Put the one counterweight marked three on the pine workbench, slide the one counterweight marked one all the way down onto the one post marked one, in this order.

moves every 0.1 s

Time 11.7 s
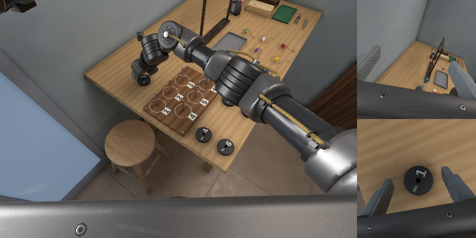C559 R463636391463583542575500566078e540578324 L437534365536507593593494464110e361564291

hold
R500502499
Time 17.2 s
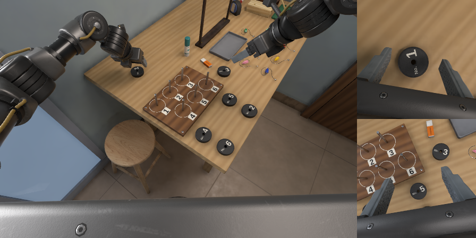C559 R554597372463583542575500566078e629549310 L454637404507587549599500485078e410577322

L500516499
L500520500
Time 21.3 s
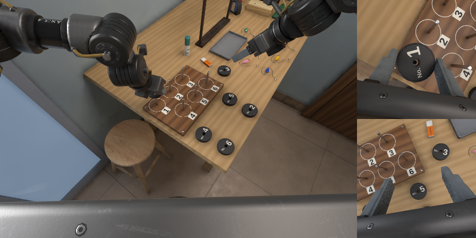C559 R554596372463583542575500566078e629549310 L481622355516587547595500468060e411546328

L500502499e501497501
L500504499e502494501
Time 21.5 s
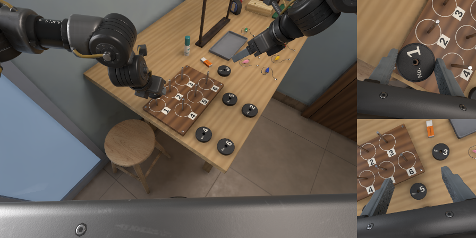C559 R554596372463583542575500566078e629549310 L481622355516587547595500468060e411546328

L500504499e503493502
L500504499e502496502
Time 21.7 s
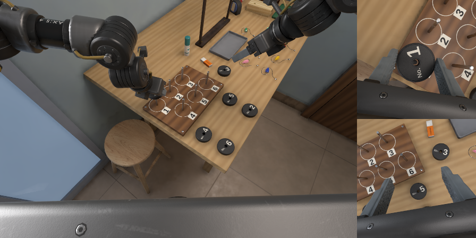C559 R554596372463583542575500566078e629549310 L481623355516587547595500468060e412544328

L500504499
L500504500
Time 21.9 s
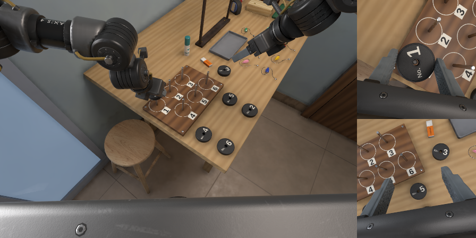C559 R554596372463583542575500566078e629549310 L481624355516587547595500468060e412544328

L500504500
hold
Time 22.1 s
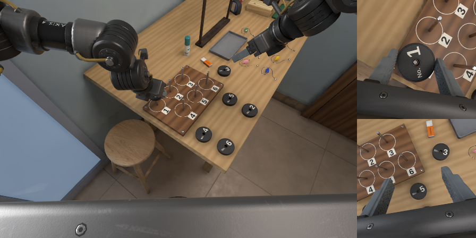C559 R554596372463583542575500566078e629549310 L481625355516587547595500468060e412545328

hold
L500499499
hold
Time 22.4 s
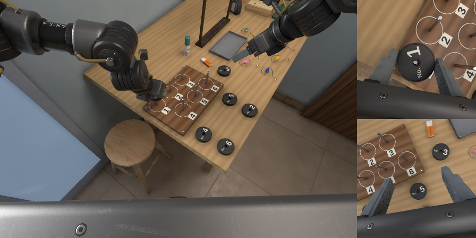C559 R554596372463583542575500566078e629549310 L481625355516587547595500468060e412545328

hold
L500504500
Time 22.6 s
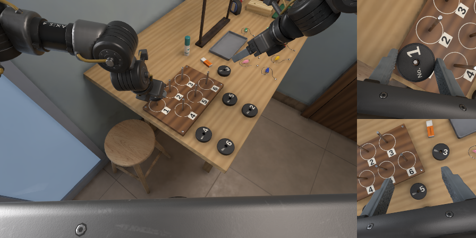C559 R554596372463583542575500566078e629549310 L481626355516587547595500468060e412545328

L500509500
L499517499
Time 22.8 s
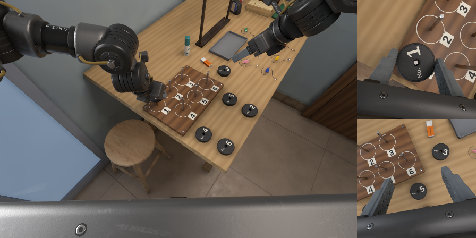C559 R554596372463583542575500566078e629549310 L481628355516587547595500468060e412547328

L499522499
L499526499
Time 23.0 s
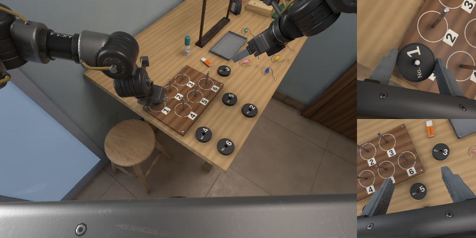C559 R554596372463583542575500566078e629549310 L481633355516587547595500468060e412550328

L500525500
L500520499
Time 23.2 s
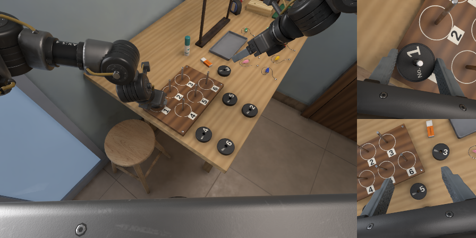C559 R554596372463583542575500566078e629549310 L481638355516587547595500468060e412555327

L500514500
L500509499
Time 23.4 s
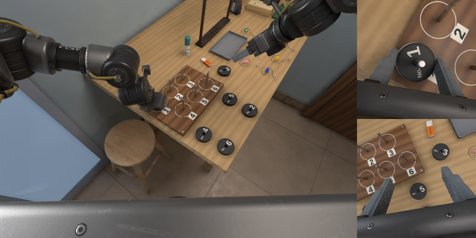C559 R554596372463583542575500566078e629549310 L481641355516587547595500468060e412557327

L500505500
hold
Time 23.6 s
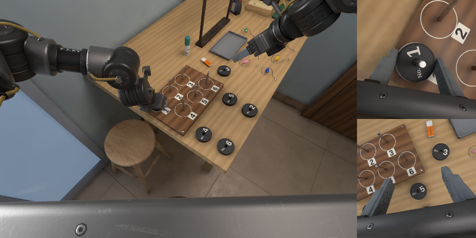C559 R554596372463583542575500566078e629549310 L481641355516587548595500468060e412558327

hold
hold
L500499500
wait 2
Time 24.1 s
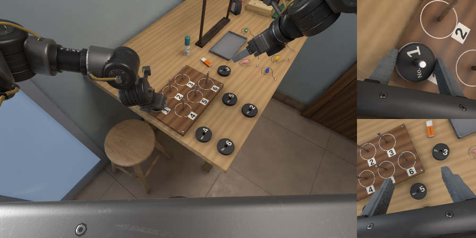C559 R554596372463583542575500566078e629549310 L481641355516587547595500468060e412558327

hold
L500500500500500500519
L500499499
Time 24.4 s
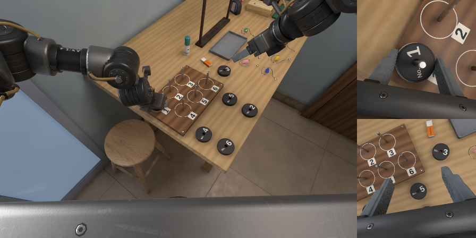C559 R554596372463583542575500566078e629549310 L481641355516587547595500468060e412558327

L500493499
L500485498
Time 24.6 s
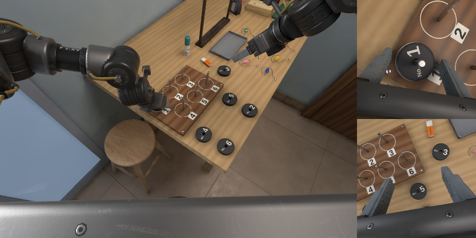C559 R554596372463583542575500566078e629549310 L481640355516587547595500468079e412558327

L498471495
L496459489
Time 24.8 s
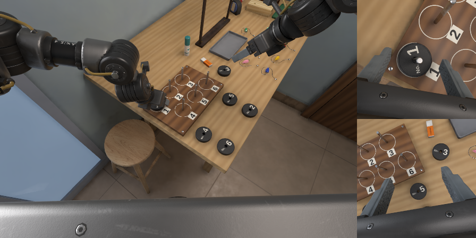C559 R554596372463583542575500566078e629549310 L480634353516587547595500468079e411554327

L493451481e501451502
L490450474e505433499
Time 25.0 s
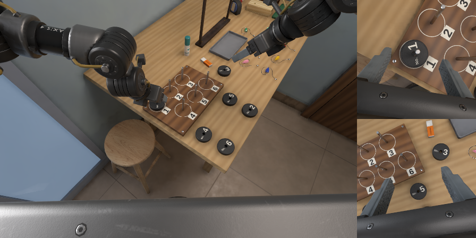C559 R554596372463583542575500566078e629549310 L479624349517586548595499468079e411546328

L488451470e507426494
L488452468e508427489
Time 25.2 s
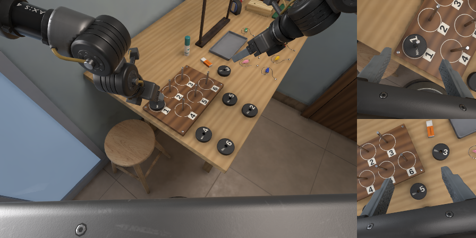C559 R554596372463583542575500566078e629548310 L477614344517586548595500468079e412532327

L487456466e508433485
L488460468
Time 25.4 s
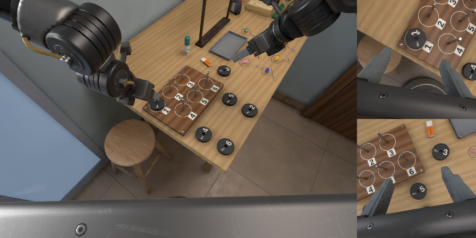C559 R554596372463583542575500566078e629549311 L474606337516586548595500468079e414519324

L490470475
L493480484
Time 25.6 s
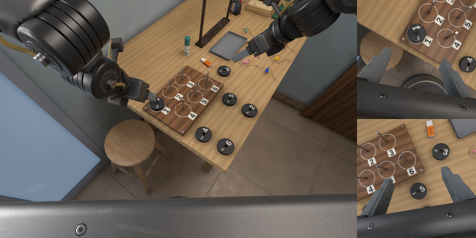C559 R554596372463583542575500566078e629549311 L472600333516586548595500468079e414510321

L497491493
L499497497
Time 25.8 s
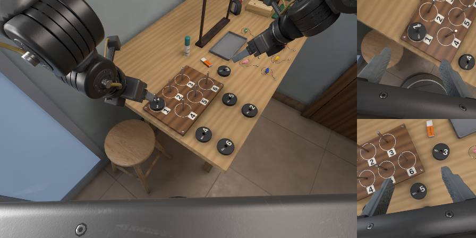C559 R554596372463583542575500566078e629549311 L472599332516587547595500468079e414507320

hold
hold
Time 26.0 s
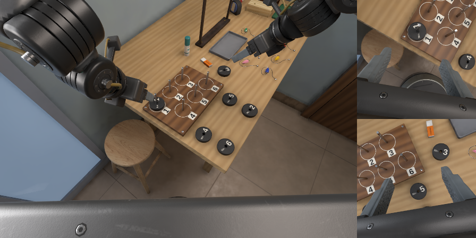C559 R554596372463583542575500566078e629549310 L472599331516587547595500468079e414507320

L500500500
hold
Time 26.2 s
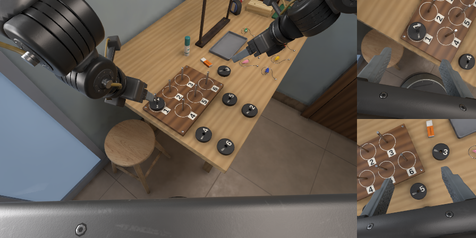C559 R554596372463583542575500566078e629549311 L472599331516587547595500468079e414507320

hold
hold
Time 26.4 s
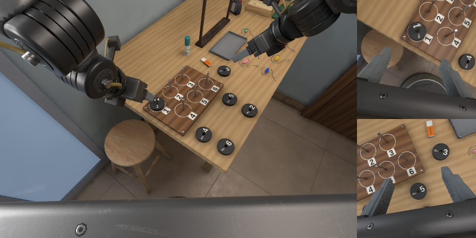C559 R554596372463583542575500566078e629549310 L472599331516587547595500468079e414507320

hold
hold
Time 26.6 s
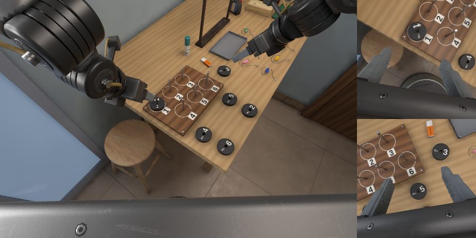C559 R554596372463583542575500566078e629549310 L472599331516587547595500468079e414507320

done
